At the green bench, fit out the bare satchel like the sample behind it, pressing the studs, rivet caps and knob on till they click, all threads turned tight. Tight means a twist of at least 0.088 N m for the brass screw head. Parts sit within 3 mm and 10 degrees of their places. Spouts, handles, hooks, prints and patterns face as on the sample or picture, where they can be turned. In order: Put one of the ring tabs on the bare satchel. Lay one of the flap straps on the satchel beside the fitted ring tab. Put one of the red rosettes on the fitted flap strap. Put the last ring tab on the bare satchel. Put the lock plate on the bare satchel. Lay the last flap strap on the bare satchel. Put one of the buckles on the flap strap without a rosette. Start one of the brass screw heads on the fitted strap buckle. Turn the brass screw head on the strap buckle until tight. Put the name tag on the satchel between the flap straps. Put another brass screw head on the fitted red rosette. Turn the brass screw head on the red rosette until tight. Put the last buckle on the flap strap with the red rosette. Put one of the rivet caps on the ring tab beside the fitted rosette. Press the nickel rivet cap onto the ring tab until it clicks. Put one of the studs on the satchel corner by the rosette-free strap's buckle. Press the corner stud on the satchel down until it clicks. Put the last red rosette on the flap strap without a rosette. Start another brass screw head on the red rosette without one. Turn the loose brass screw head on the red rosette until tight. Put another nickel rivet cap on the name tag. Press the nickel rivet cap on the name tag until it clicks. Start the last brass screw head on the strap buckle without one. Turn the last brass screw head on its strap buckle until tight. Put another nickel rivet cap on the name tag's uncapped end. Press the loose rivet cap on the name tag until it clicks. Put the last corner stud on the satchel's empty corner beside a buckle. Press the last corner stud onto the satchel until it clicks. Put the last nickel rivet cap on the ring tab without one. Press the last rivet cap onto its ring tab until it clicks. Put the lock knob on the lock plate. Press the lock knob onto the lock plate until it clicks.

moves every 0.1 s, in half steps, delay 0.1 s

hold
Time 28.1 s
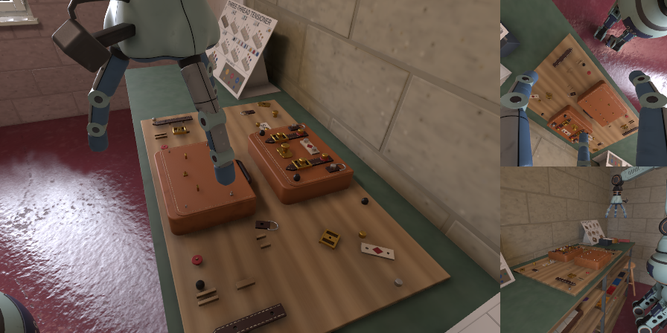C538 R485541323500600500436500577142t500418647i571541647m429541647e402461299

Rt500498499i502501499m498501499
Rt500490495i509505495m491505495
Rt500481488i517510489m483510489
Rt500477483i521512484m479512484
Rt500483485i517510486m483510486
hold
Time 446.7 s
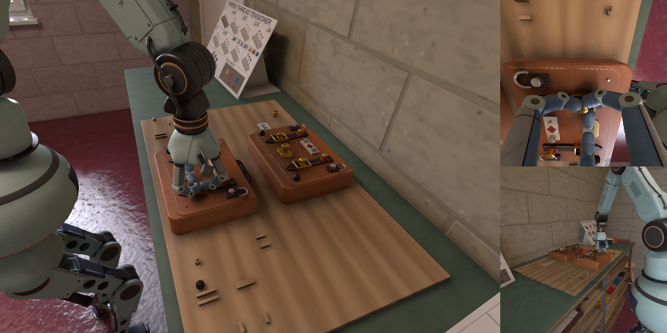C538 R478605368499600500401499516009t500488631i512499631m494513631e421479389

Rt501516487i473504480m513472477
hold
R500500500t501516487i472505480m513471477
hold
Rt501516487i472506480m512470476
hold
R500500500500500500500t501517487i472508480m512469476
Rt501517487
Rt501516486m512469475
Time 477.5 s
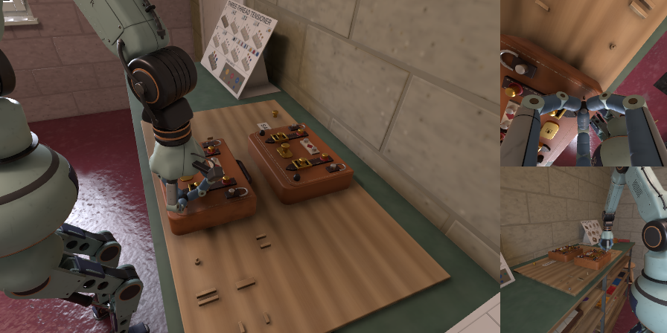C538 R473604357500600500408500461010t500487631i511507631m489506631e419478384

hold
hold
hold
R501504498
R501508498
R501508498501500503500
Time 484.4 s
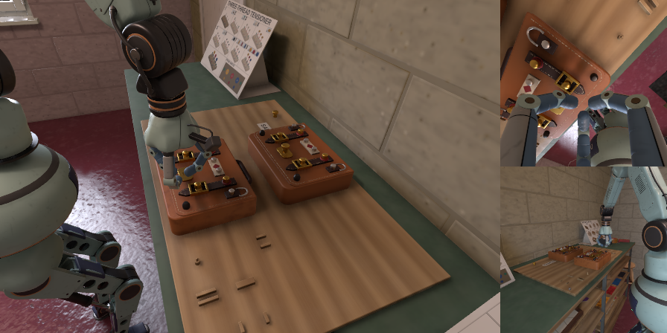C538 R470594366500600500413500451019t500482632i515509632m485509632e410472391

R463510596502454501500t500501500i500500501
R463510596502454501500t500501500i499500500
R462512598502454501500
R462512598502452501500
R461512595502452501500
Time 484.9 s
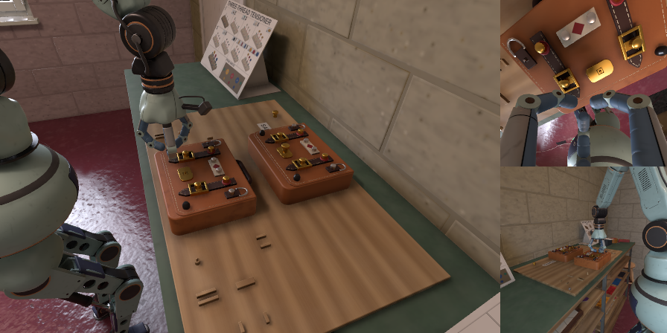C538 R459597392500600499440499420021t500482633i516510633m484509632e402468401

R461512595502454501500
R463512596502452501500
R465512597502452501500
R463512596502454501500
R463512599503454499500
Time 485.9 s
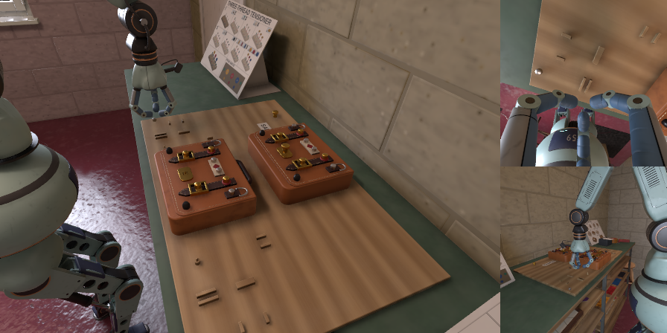C538 R437604447500600499529499404021t500482633i516510633m484509632e396469419

R469516583502470501500
R476522566502480501500
R488526543502490501500
R496528519502496501500
R498518506
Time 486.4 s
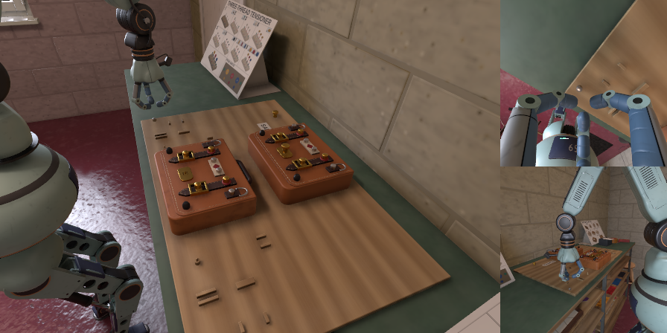C538 R430608464500600498548499412021t500482633i516510633m484509632e398473427

hold
hold
hold
R497512498
R494526498
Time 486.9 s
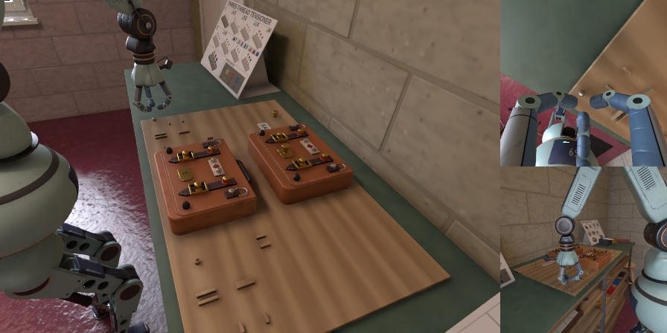C538 R430611465500600499548499412021t500482633i516510633m484509632e400475429

R494532498
R496530499
R497530501
R497530501
R500524500
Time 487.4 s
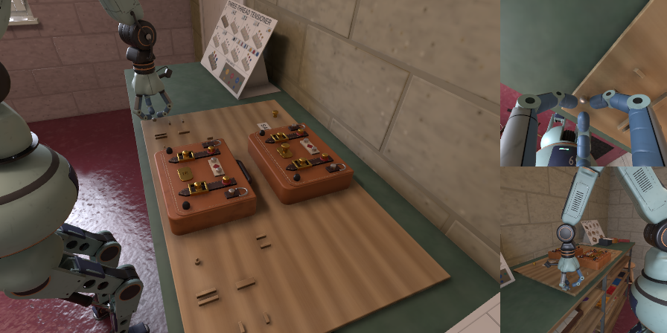C538 R429618464499600499548499412021t500482633i516510633m484509632e403478433

R500516500
hold
hold
Rt500504500i497497500m504498500
hold
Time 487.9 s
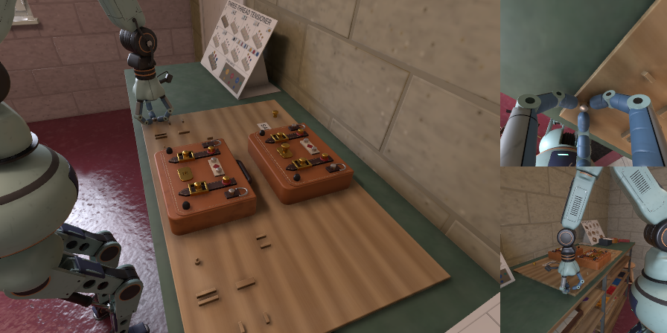C538 R429622465500600499548500412019t500483632i515510632m484509632e405480435

Rt500504500i496497500
Rt500504500i496498500m504498500
R500504500i496498500m504498500
Rt500504500i496498500m504498500
Rt500500499i499499499m501499499
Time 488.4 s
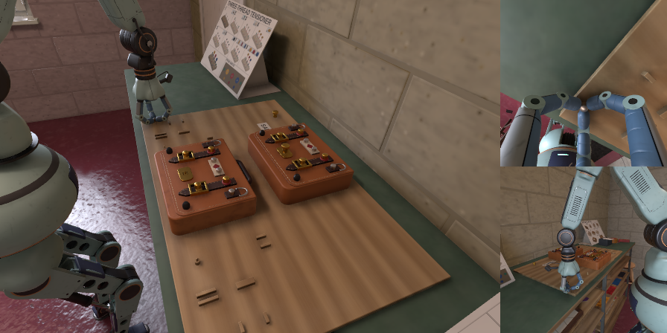C538 R429622465500600499548499412010t500488632i511507632m488507633e405480435

R500502500t500503497i495497496m505497496
Rt500505496i491495493m509495493
R500502500t500506496i490494493m510494493
R500502500i491495494m508495494
hold
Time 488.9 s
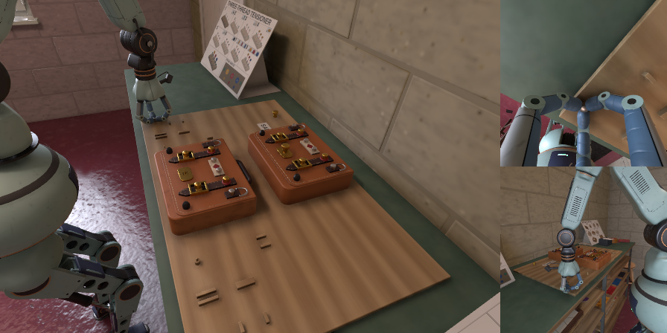C538 R429622465500600499548499412007t500489631i510506631m490506631e405480435

Rm508496495
R500504500
hold
hold
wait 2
R500492500
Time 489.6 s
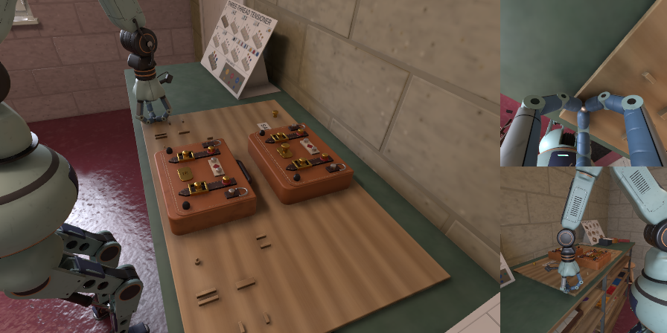C538 R429622465500600499548500412007t500489631i510506631m490506631e405480435

R502484497
R514476483500504500500
R527470468500508500500
R544468450500512500500
R558472438500516500500
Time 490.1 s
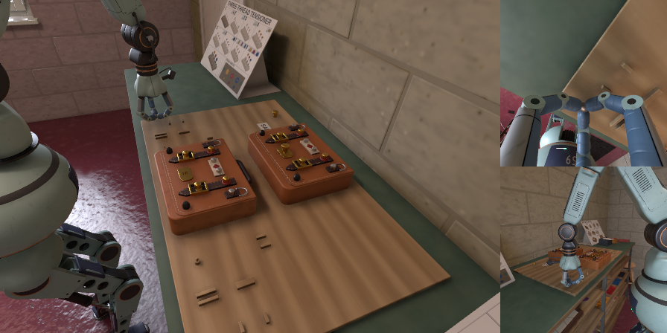C538 R435615458500600500543500410007t500489631i510506631m490506631e404476428

R562474431500520500500
R563476430500520500500
R565476431498520499500
R565476431498522499500
R563476430498522499500
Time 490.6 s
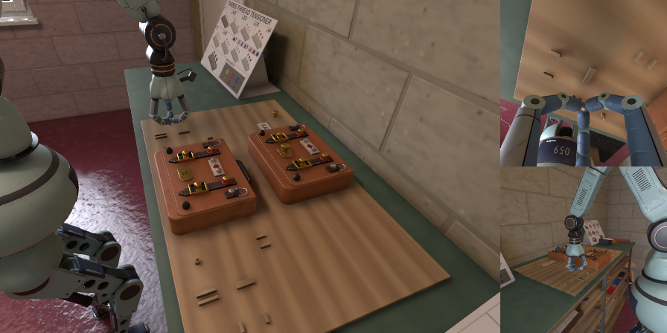C538 R450609441499600500528500404007t500489631i510506631m490506631e406474420

R563476430498522499500
R565476431498522499500
R565476431498522499500
R564476432498520499500
R564478432498518499500
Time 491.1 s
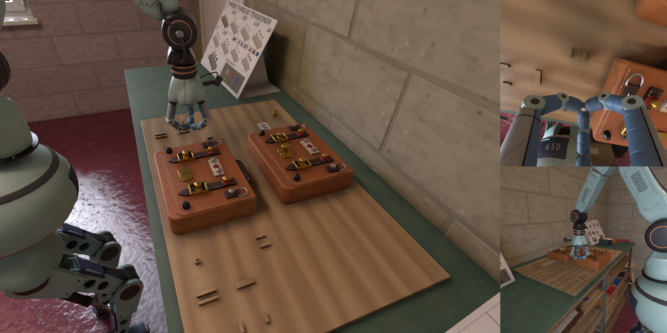C538 R470602421499600500505500400007t500489631i510506631m490506631e412474410

R555490441500514500500
R542502454500508500500
R524512473498504499500
R508518491
R501514498
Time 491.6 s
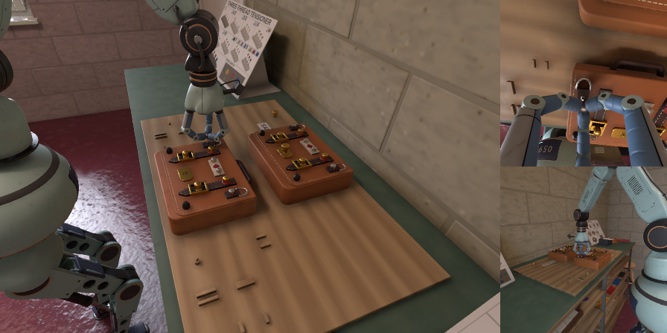C538 R479603410499600500498500400007t500489631i510506631m490506631e418478406

R500504500
hold
hold
R499502502
R498504503i492494495
R496508502
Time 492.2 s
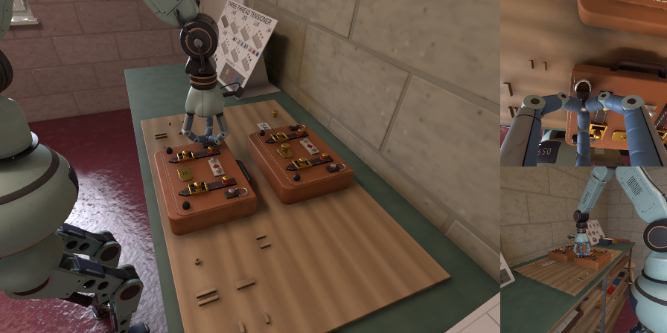C538 R479604411500600500498500400007t500489631i510506631m490506631e418478407

R496508502
R497506501
R500506500
R500508500
R500508500
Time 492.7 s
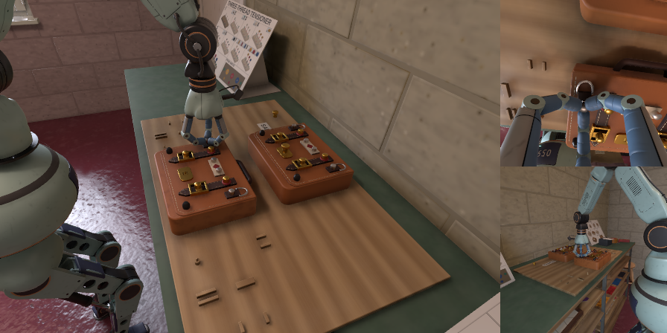C538 R478606411500600500498500400007t500489631i510505631m490506631e419478407

R500508500
hold
R500502500
hold
hold
Rt500504498i494497496m505496497
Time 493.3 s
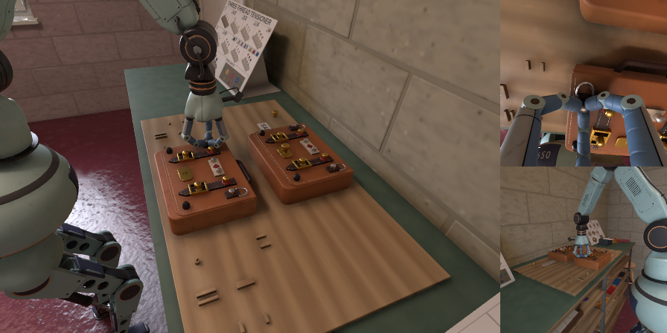C538 R478607411500600500498500400007t500489631i510505631m490506631e420479407

Rt500501499i498499499m502499499
Rt500499500i501501500m499501500
Rt500497500i503501500m497502500
Rt500496500i504502500m496502500
Rm497502500
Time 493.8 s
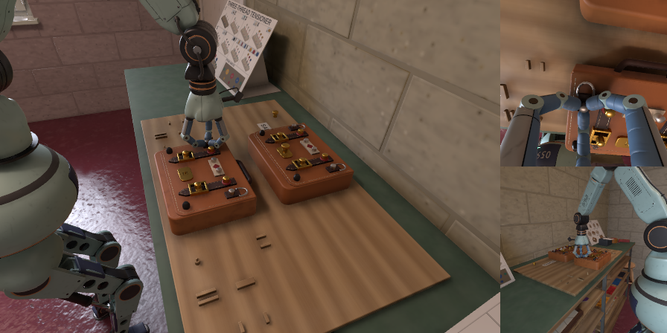C538 R478607411500600500498500400012t500485631i513506631m488507631e420479407

R500500500
Rt500498500i502501501
Rt500499500
hold
R500498500
hold
R500494500i501501500
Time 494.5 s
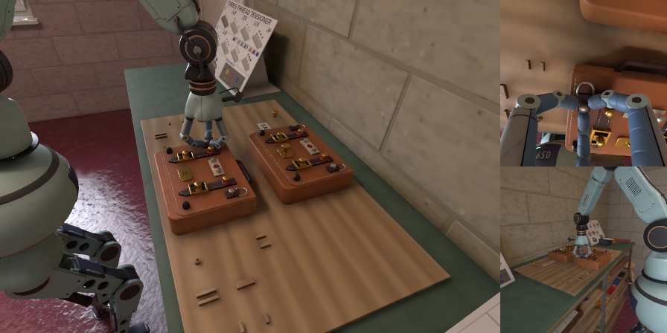C538 R478607411500600500498500400018t500483631i515508632m486508631e419479407

R500486500t500499501i501501501m499501501
R500480500
R500486500t500499501i500501501m498501501
hold
hold
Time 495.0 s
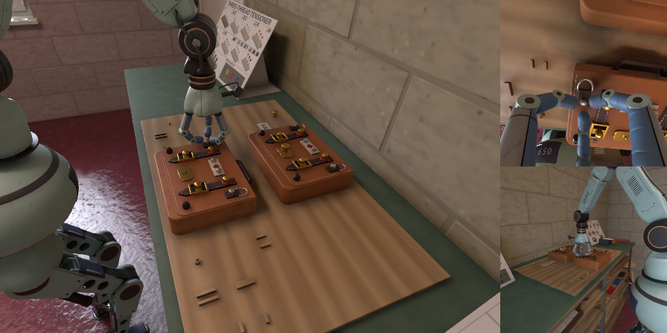C538 R478603411500600500498500400020t500482632i516509633m484509632e418477407

Rt500501501i499500500m500500501
R500496500t500505501i495498500m504498501
R500492500t500505500
Rt500505500i496497500m505497500
Rt500505500i496497500m505497500
R500502500t500504500i496497500m505497500
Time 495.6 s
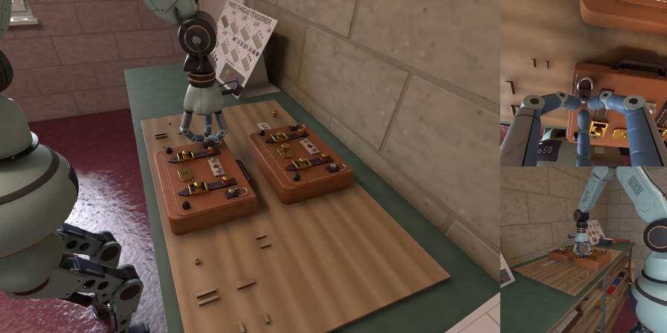C538 R478602411500600500498500400011t500487633i512507633m488508633e417477407

R500504500t500505500i495497500m505497500
R500504500t500505500i495497500m505497500
Rt500503500i497499500m503498499
R500502500t500503498i496498497m504497497
R500504500t500503497i495497496m505497496
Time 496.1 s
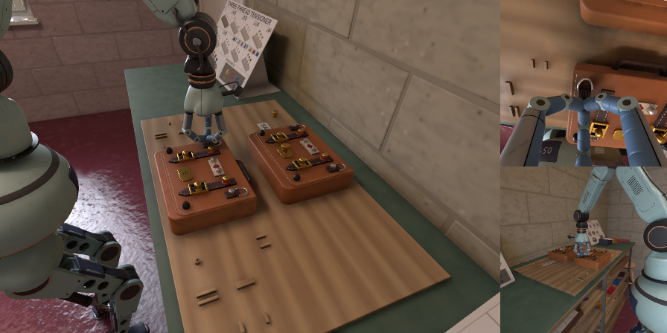C538 R478603411500600500498500400000t500493634i507504634m493504634e417477407

R500510500
R500516500t500503498
R500520500
R500526500500500500500
R500528500t500505498i493496496m508496496
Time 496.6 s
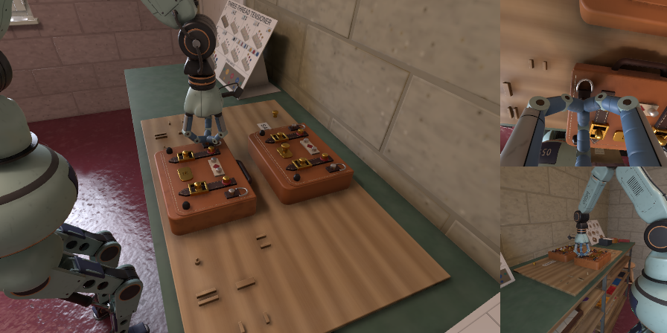C538 R479604411500600500498500400000t500494631i507504632m493504632e418478407

R500528500t500509495i487493491m514492491
R499528502t500513492i481490486m519489486
R499526502
R499516502i482490487
R500506500
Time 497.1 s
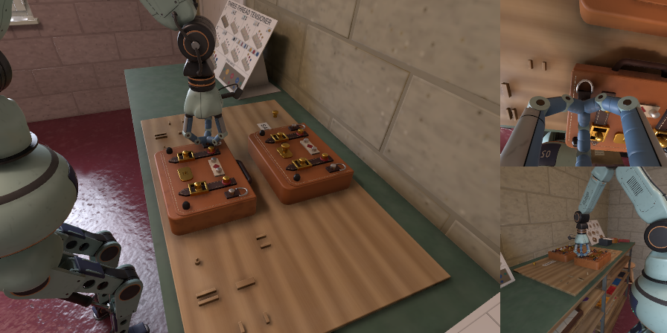C538 R479604411501600500498500400000t500495630i506504631m494504631e418478407

R500496500
R499488502
R499488502i482490484
Rm517490484
hold
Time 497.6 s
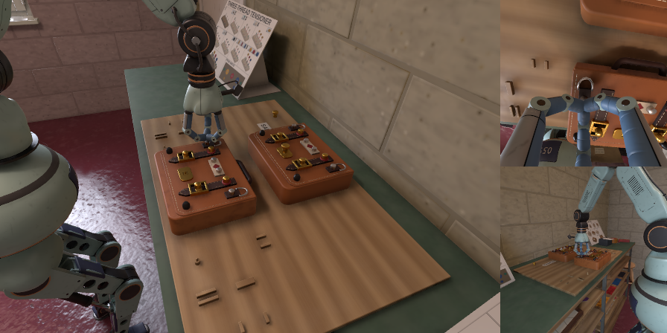C538 R478602411500600500498500400000t500494632i506503632m495503632e417477407

hold
hold
R504486505500494500500t500512491i483491485m516490485
R511476515500486500500t500503495i492496491m508495491
R527482535500478500500t500490499i506504498m493504498
R545494555498472499500t500482502i514509500m485509500
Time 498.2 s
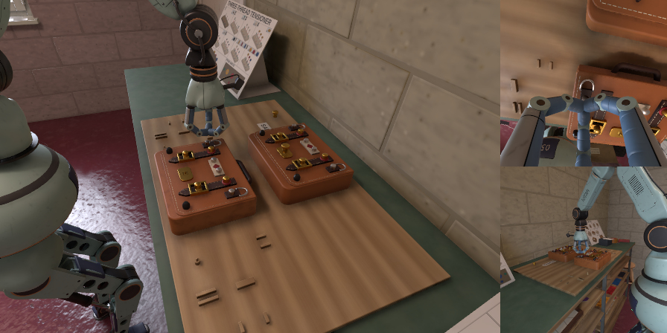C538 R480599413500600500505500400000t500493631i506503632m494503631e416476407

R558506571498468499500m486509502
R565512582501464498500t500491501
R569514587501462498500
R569514587501462498500
R567516585499462497500
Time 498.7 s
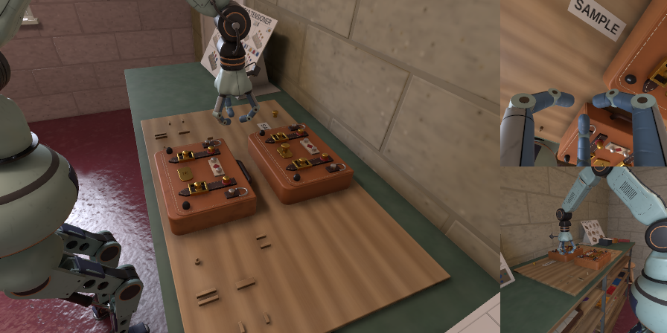C538 R496601434501600499536499407030t500476632i520512632m480512632e426485415

R569516587501462496500t500501500i500499500m500499500
R570514585502462497500
R570514585501464498500
R569516587501462498500
R568514584502462497500
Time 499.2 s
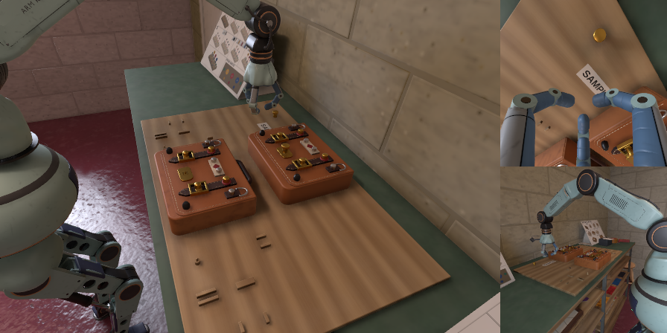C538 R514605457502600499566498425029t500477632i520511632m480511632e438504426

R561512574502466497500
R549510559502470497500
R536506542502476497500
R526504530502484497500
R513502516501492498500
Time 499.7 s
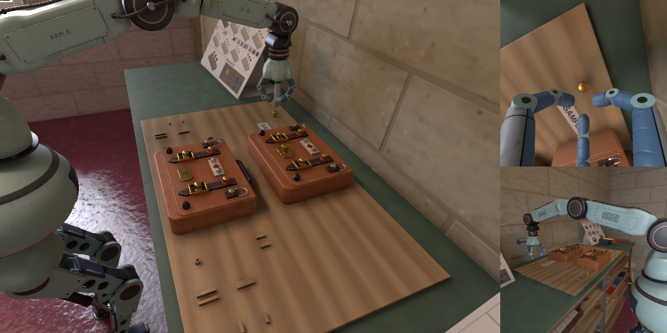C538 R527608473503600501584498446029t500477632i520511632m480511632e447530434

hold
hold
hold
R497512501
R496526502499500502500
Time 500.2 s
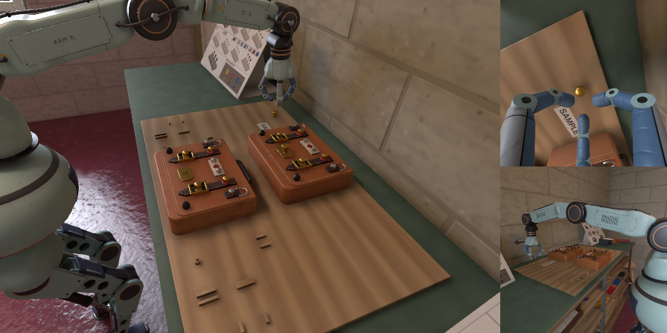C538 R528609475504600502585497448029t500477632i520511632m480511632e448535435

R496532502
R496532502499500502500
R497532501
R499530502
R500522500
